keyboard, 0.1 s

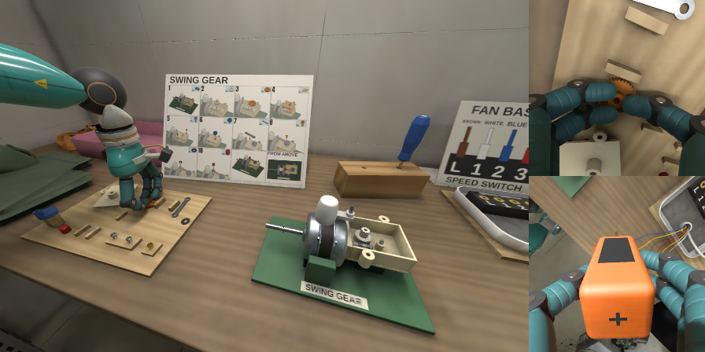R 352 -40 105, 0 100 -1, 80 0 60, 36, tips 0 -26 145, 12 26 146, -12 26 146. L -271 271 319, 0 100 0, 8 0 -100, 4, tips 0 14 130, 12 -8 131, -12 -6 131. Base. Head 5 32. Camera 287, 0 53 85, 100 0 0

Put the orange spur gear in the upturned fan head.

R> x15 L> x4
